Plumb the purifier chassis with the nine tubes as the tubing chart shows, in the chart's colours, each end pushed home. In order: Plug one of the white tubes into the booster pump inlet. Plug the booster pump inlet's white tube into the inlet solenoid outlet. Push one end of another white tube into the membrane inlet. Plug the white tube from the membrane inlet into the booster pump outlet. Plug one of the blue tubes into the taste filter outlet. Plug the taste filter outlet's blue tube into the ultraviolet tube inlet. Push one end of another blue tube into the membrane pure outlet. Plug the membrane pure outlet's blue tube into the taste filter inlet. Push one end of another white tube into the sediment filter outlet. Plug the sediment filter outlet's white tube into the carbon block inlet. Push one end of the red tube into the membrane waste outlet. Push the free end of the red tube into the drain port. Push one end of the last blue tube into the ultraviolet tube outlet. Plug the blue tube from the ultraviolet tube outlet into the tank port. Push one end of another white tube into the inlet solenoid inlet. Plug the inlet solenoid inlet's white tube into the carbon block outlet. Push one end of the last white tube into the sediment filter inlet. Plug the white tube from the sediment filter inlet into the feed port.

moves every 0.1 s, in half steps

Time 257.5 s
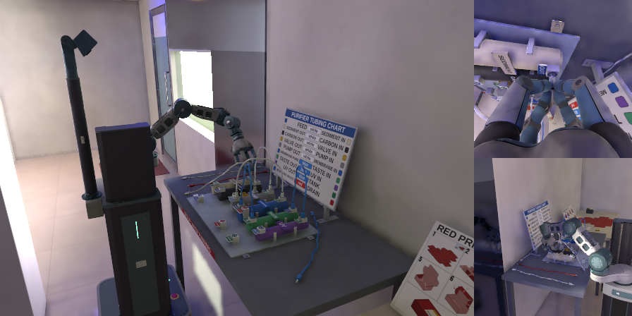C518 R514652666534580451590457494011t500484657i516500657m500514659r486500660e427579699

Ri491500496
hold
hold
hold
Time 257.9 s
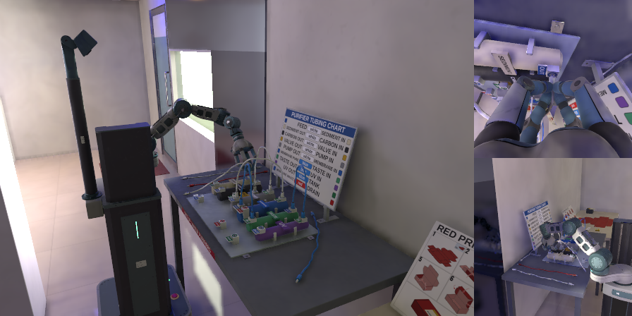C518 R514652666534580451590457493007t500487656i512500656m500513658r486500659e427579699

R499502504
R495502507500498500500
R495504507
Ri496500498
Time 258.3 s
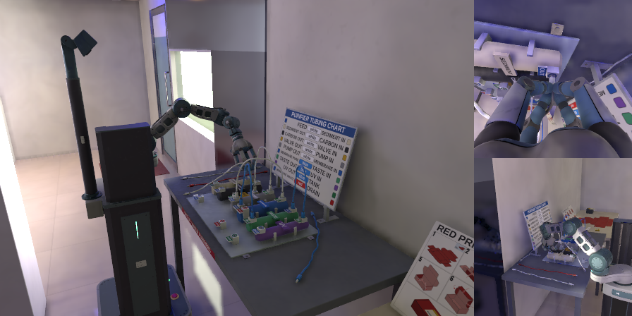C518 R514652667535580451590457494006t500488655i511500655m500513658r486500659e426578700

hold
hold
R500506500
R500512500
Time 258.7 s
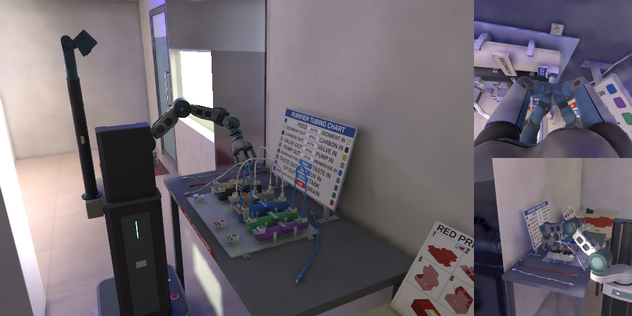C518 R514652667535580451590457494006t500488655i511500655m500513658r486500659e426578700

R498516499
R497520501499500502500
R499524502t500501500
R500526500
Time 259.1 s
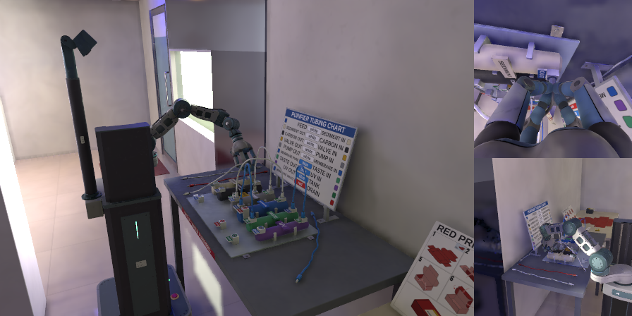C518 R513654667535579450590457494006t500488655i511500655m500513658r486500658e426579700

R501524498
R500520500
hold
hold
R503498499499500502500i498500499m500492496r510500495
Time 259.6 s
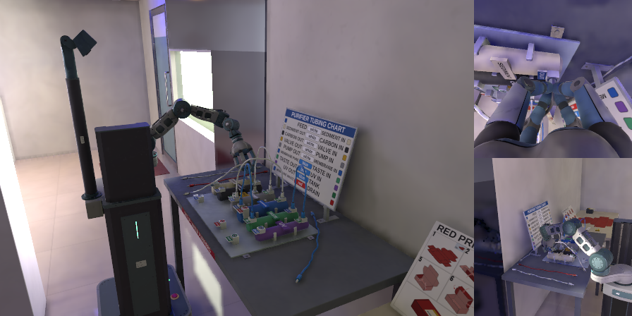C518 R513654667535579450590456494006t500488655i510500655m500513658r486500658e426579700

R503496499501500503500t500497501i503500501m500498498r503500497
R502500501t500493502i508500502m500505499r496500499
R499498502t500492501i510500502m500507499r493500499
R497490507t500493501i509500502m500507499r493500499
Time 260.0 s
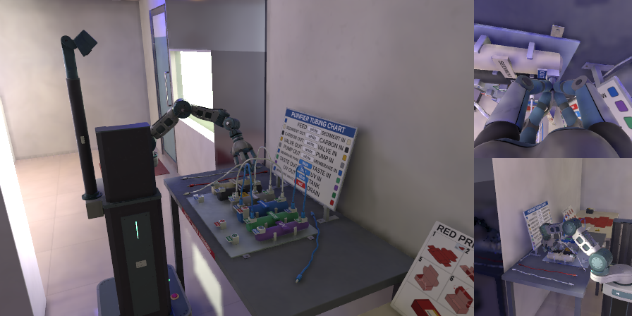C518 R514654667534580451590457494016t500482657i516500656m500517657r483500658e427579700

R490474513i505500501m500504500r494500499
R481448527t500499501i501500501r496500500
R471428536506496502500
R462428526525484508500t500501500r500500501
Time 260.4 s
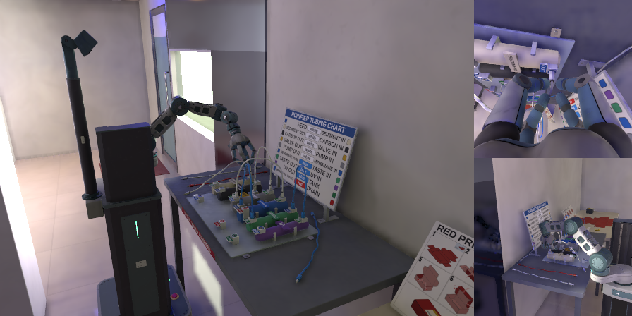C518 R510643672535581452590458495023t500479658i521500658m500521657r477500657e421574702

R455442504545472512500r502500500
R450466480553466508500r502500500
R445490469553466502500
R434502461546466499500
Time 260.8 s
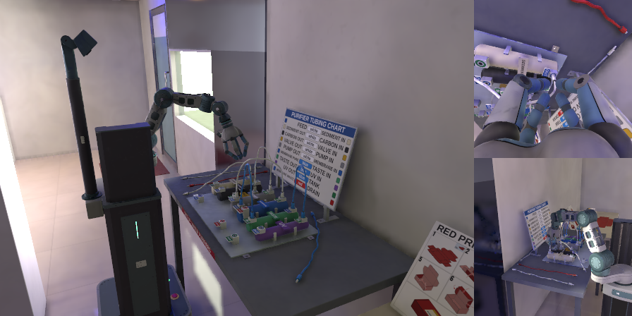C518 R500636671537592490593463502022t500480657i520500658m500521657r479500657e405562688

R416508447534466501500
R404514440520468504500
R400520438509470506500
R400526438503472508500
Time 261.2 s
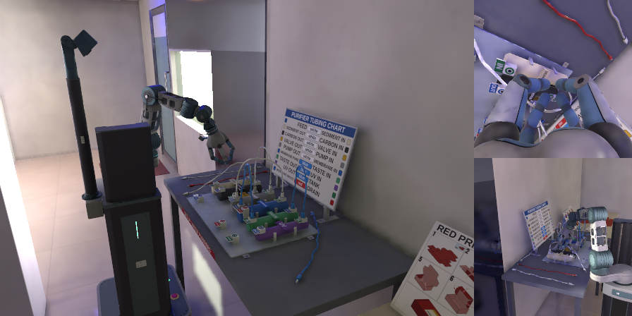C518 R481639660536593512591462518022t500480657i520500658m500521657r479500657e395558679

R402534439501472509500
R412540445500474522500
R427540458495476545500
R444540467494476564500
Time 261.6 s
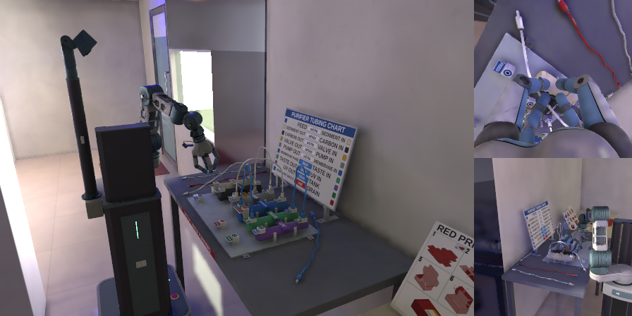C518 R461646649517597516591478536022t500480657i520500658m500521657r479500657e396558675

R460540477494478573500
R472542484496482569500
R479542494498486558500
R483536500499490540500
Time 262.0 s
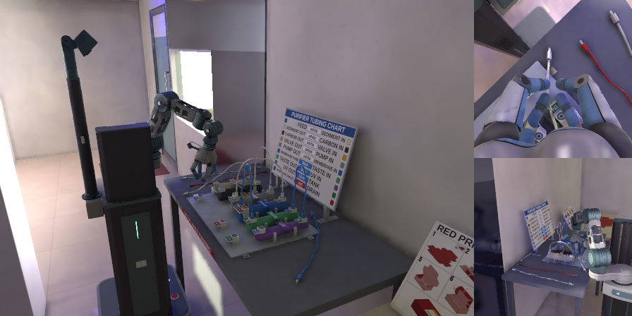C518 R453655645468594514585521548022t500480657i520500658m500521657r479500657e416566669

R487530501497496523500
R490520503498498510500
R496510500
hold
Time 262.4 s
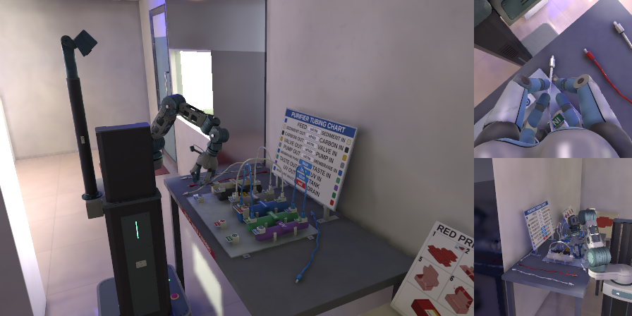C518 R451659645459590513581530550022t500480657i520500658m500521657r479500657e422569668

hold
hold
R493504501
R486508503500502500500
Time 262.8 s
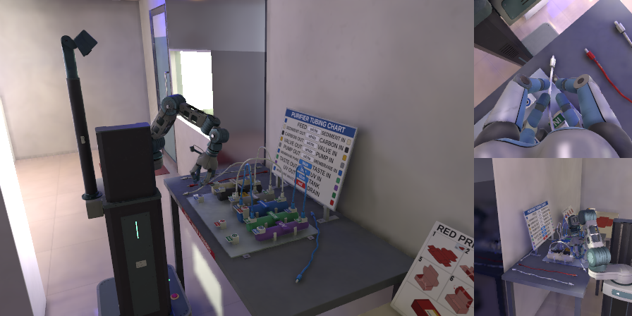C518 R450660645458590512581530550022t500480657i520500658m500521657r479500657e422569668

R472516506499504497500
R460524510497508497500
R452530513497510497500
R452532513498512495500
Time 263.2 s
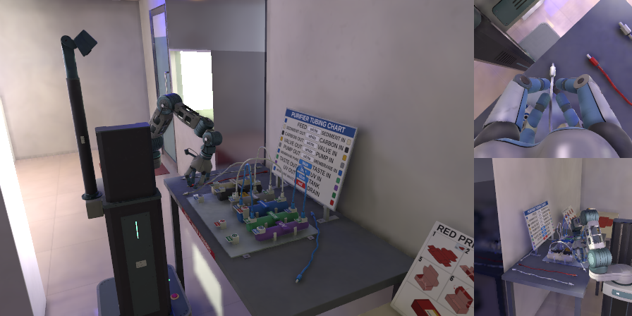C518 R443665647461591513584530546022t500480657i520500658m500521657r479500657e416568670

R458534513
R465536512501504498500
R480536507500502500500
R490532503
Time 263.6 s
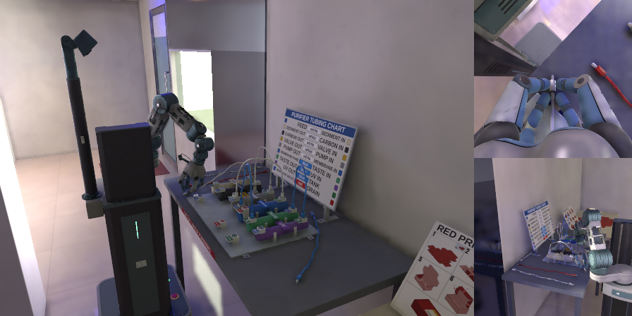C518 R435672649463592515586528542022t500480657i520500658m500521657r479500657e412567670

R497522501
R500512500
R500506500
hold
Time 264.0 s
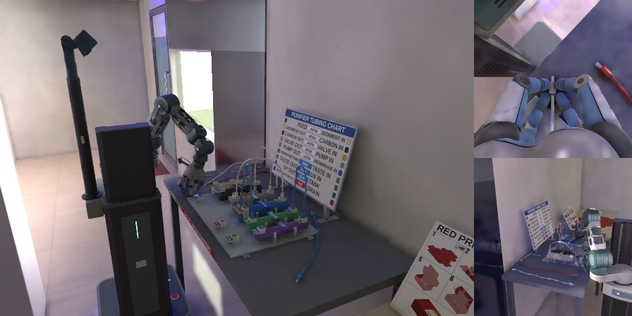C518 R435676649463592514586528542022t500480657i520500658m500521657r479500657e413569669

R500500500
hold
Rt500505500i494500499m500496500r505500500
hold
R500502500t500505500i494500500m500496500
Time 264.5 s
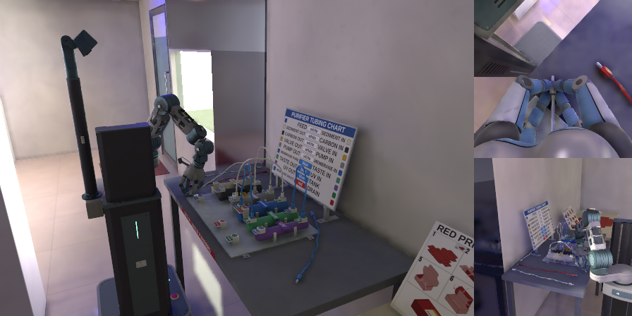C518 R435676649463592514586528542015t500484657i516500657m500518657r483500657e413569669

Rt500504500i496500500m500495500r505500500
Rt500501500i501500500m500495500r501500500
Rt500506497i491500496m500492496r509500496
Rt500507497m500491496r510500496
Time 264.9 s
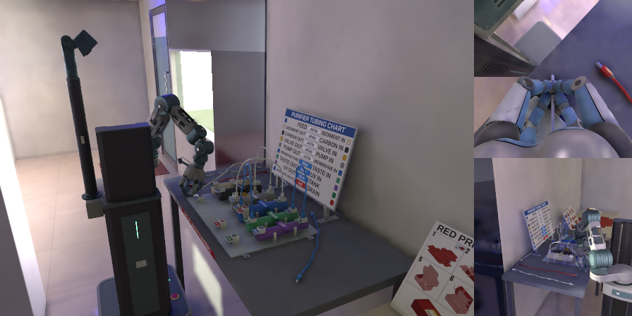C518 R435676649463592514586528542011t500486657i514500657m500515658r484500658e414569669

Ri490500496r509500496
R500504500
hold
hold
hold
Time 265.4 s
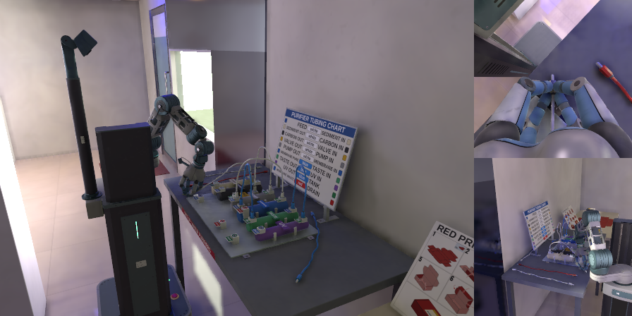C518 R435676649463592514586529542010t500487657i514500657m500515658r485500658e414569669

R500506500
hold
hold
hold
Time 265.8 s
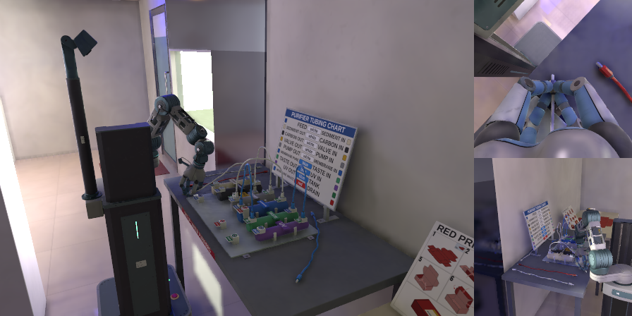C518 R435676649463592514586529542010t500487657i514500657m500515658r485500658e414569669

R499490502
R499470502500500496500
R500440500495494485500m500492496
R502414501488488476500r509500496
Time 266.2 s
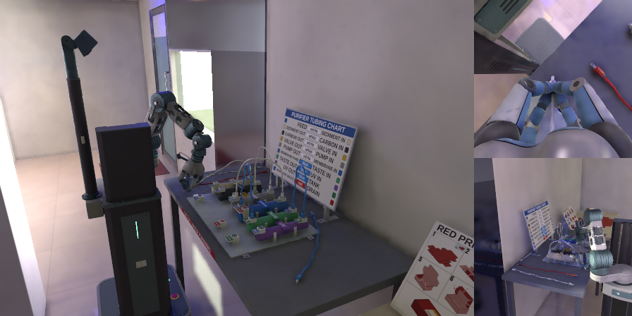C518 R436667649469594511587523544008t500488657i511500657m500515658r485500658e408565672

R516402502484474470500
R533404503478462470500
R554420500474454468500
R568436502475450466500
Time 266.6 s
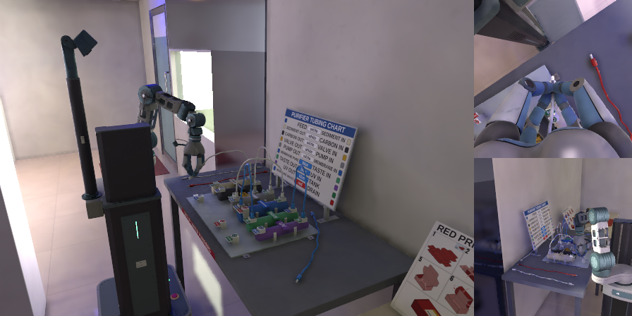C518 R445648649493599490575512565008t500488657i511500657m500515658r485500658e391558685

R575450500478448463500
R581462498481448460500
R583470497487448456500
R588472496495450453500
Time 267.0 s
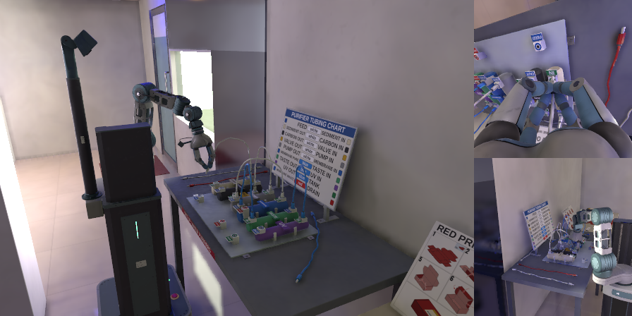C518 R463640648529594482547502588008t500488657i511500657m500515658r485500658e383556688

R592476496508452454500
R595478493517456457500
R603480490527460466500
R610484490533466472500
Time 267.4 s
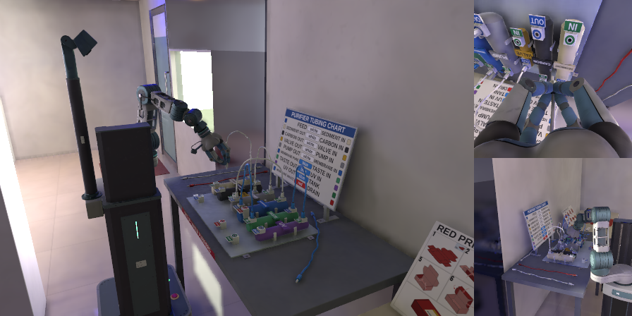C518 R486635648555583507516481597008t500489657i511500657m500515658r485500658e390557680

R614490490535476482500
R618496491533486492500
R615512492529500499500
R606532493525512503500
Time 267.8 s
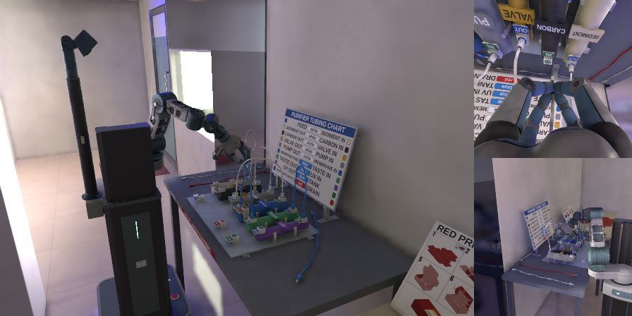C518 R510635647558577528509460591008t500488657i511500657m500515658r485500658e413565661

R577548496517516505500
R544558498510516502500
R518550499504512500500
R504534500502506501500
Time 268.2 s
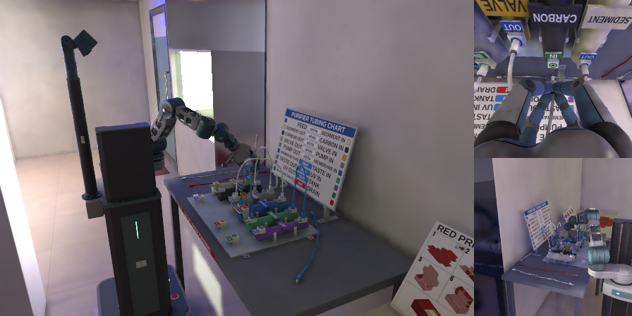C518 R519645647559576527518455588008t500488657i511500657m500515658r485500658e423571656

R501518498
hold
R498502499500502500500
hold
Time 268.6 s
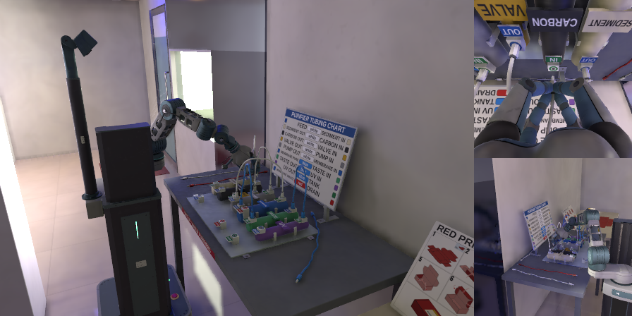C518 R519647647559576527519455587008t500488657i511500657m500515658r485500658e423572656

hold
R500500500
R502502501
R503506503499500504500
R503508503500500506500
R505510504500500506500
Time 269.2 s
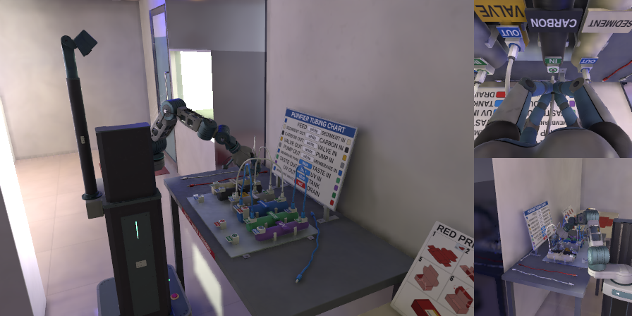C518 R520648647557578527520456587008t500488657i511500657m500515658r485500658e424572656

R504510501498500506500
R502510501498500506500
R500510500499500504500
R500512500
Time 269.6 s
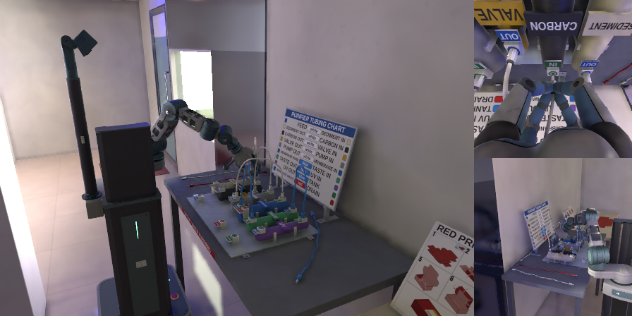C518 R520650647554580526521457588008t500488657i511500657m500515658r485500658e426573656

R501512503
R499512502
R500512500
R500512500
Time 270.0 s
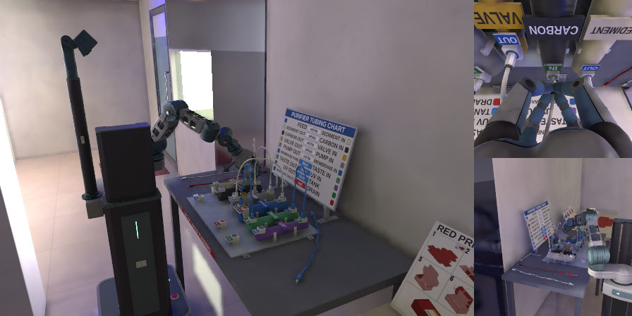C518 R520653647554580526521457588008t500489657i511500657m500515658r485500658e426574656

R500514500
R499514502
R499510502
R500500500
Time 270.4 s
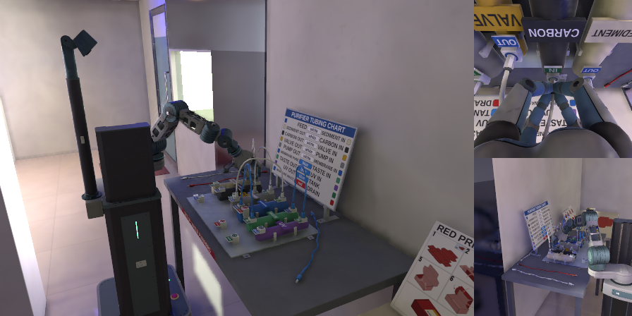C518 R520654647554580526521457588007t500489656i511500656m500515658r485500658e426574656

hold
hold
hold
hold
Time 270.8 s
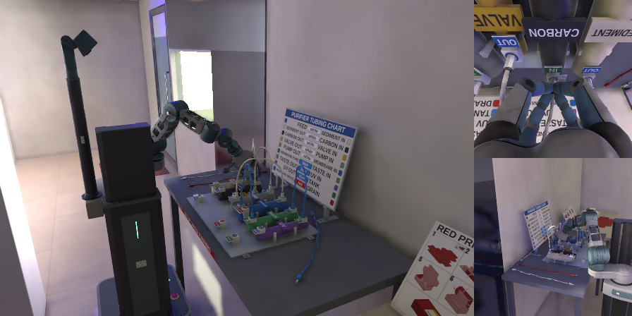C518 R520654647554580526521457588007t500489656i511500657m500515658r485500658e426574656

hold
R501502503
R501508503
R503514503
R501518503
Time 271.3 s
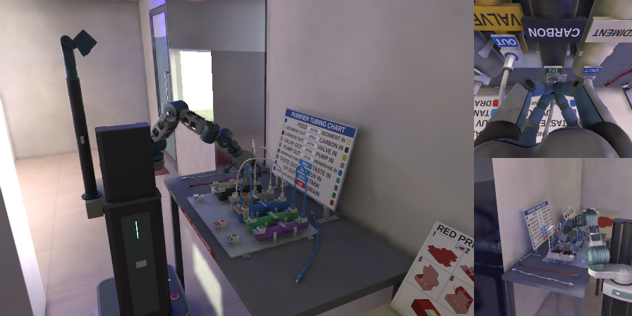C518 R520654647554580526521457588007t500489656i511500656m500515658r485500658e427575656

R501524503
R501528503
R501526503
R501522503
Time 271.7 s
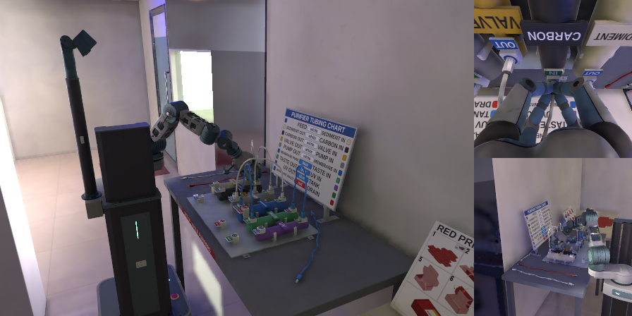C518 R520655647555579526521457588007t500489656i511500656m500516657r485500658e427575656

R501522503500500504500
hold
hold
hold
R502500501499500502500t500502499i495500498m500493497r508500496
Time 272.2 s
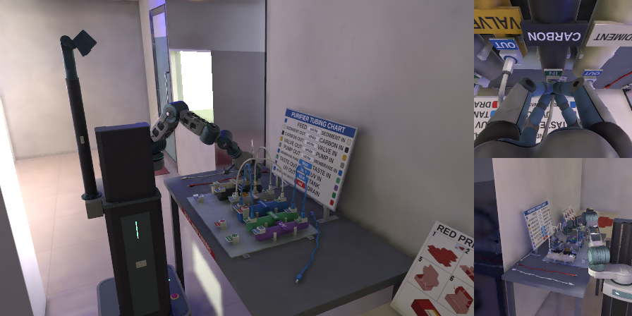C518 R520655647555580526521457588007t500489656i511500656m500516657r485500658e427575656

R500496500500500504500t500498500i501500499m500497498r503500497
R502496501t500493501i507500501m500503500r497500499
R500494500t500491501i509500501m500505500r495500500
R493488497t500492501i509500501m500505500r495500500
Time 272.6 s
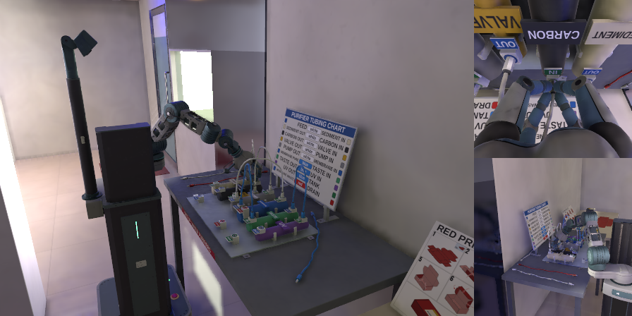C518 R520655647553581526522458588015t500483657i516500657m500517657r483500657e427575656

R485478494i505500501
R473452487t500499500
R461428480502502501500
R453412477506508502500
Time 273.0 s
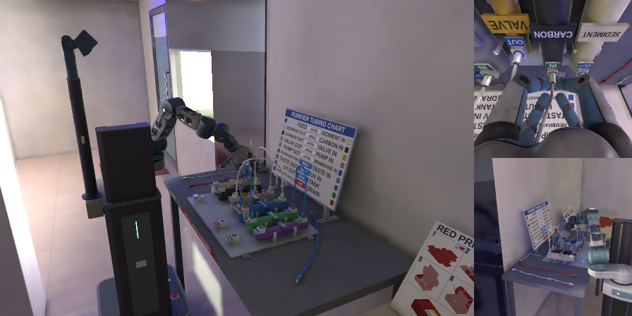C518 R515645645553580526522457588023t500479657i521500658m500521657r479500657e421570656

R450408475513516505500
R451406476517522507500
R450404475519526507500
R448404484522528509500
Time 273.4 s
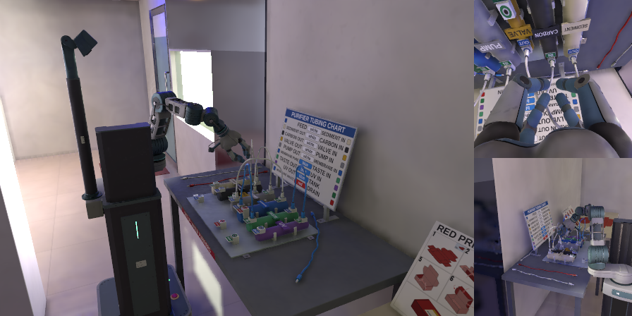C518 R504625640555580525537450578022t500479657i521500658m500521657r479500657e412563657

R447408492524530510500
R445414504524532510500
R443422518524530510500
R450440527522526509500
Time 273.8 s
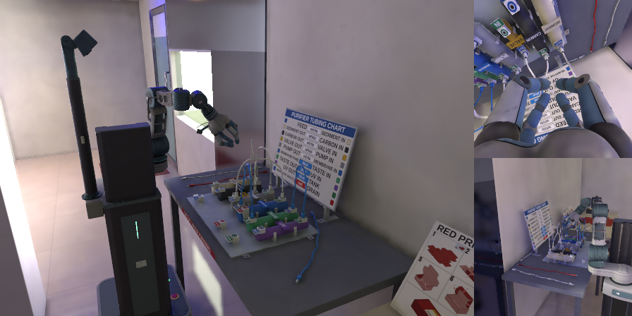C518 R492606640556579526557441558022t500479657i521500658m500521657r479500657e405557659

R461458527519522507500
R473472524513516505500
R483484517509508504500
R491494507506504502500
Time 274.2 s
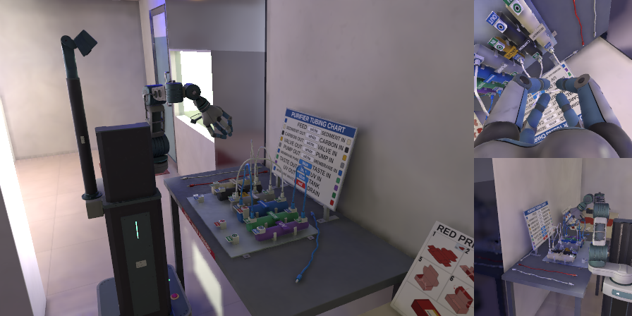C518 R486599645556579526565439544022t500479657i521500658m500521657r479500657e401556663

hold
hold
hold
B499500500
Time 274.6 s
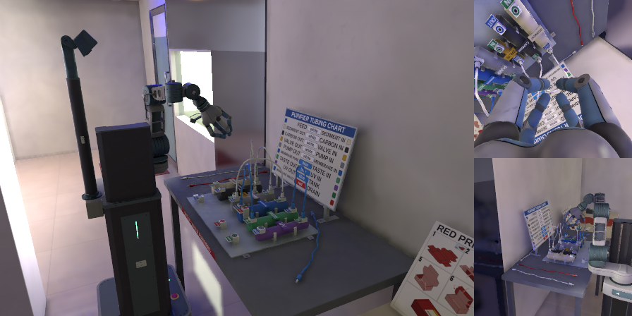C518 R486599646556579527566438543022t500479657i521500658m500521657r479500657e401556663

B492500500
B480500500
B467500499
B455500499
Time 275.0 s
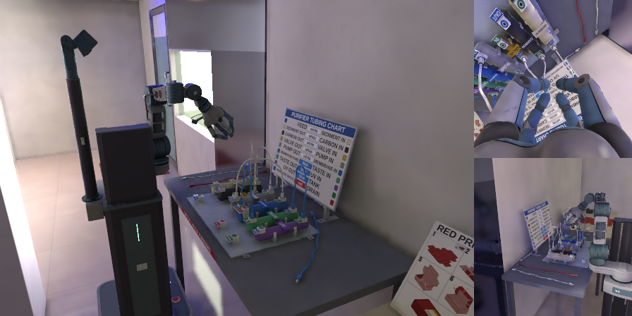C518 R489599638556579527566438543022t500479657i521500658m500521657r479500657e404556655

B447500499
B442500499
B442500498
B445500499
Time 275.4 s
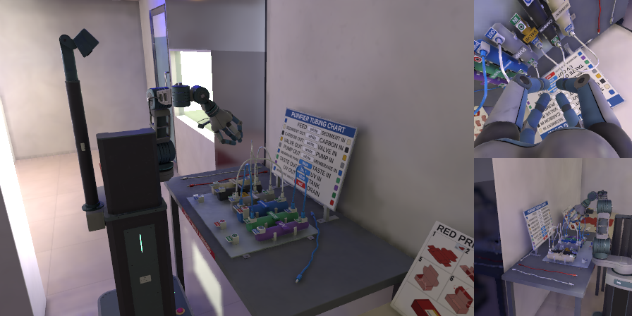C518 R499599615556579527566438543022t500479657i521500658m500521657r479500657e414556633

B452500499
B462500499
B475500499
R499498504 B489500500
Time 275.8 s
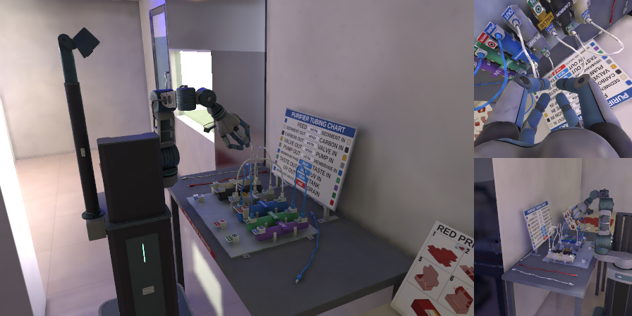C518 R506599598556579527566438543022t500479657i521500658m500521657r479500657e421556617

hold
hold
hold
hold
